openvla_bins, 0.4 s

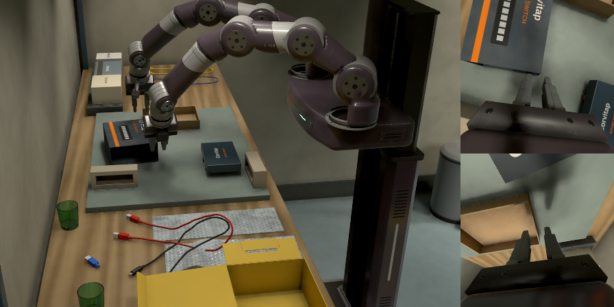R -308 -160 2016, -8 70 71, -99 5 -15, 30. L -217 -26 1751, -16 57 80, 96 -11 27, 24. Base. Camera 824, 1 -90 -43

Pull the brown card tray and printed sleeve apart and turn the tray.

128 149 147 131 128 126 81 126 141 144 130 129 128 64 128 128 128
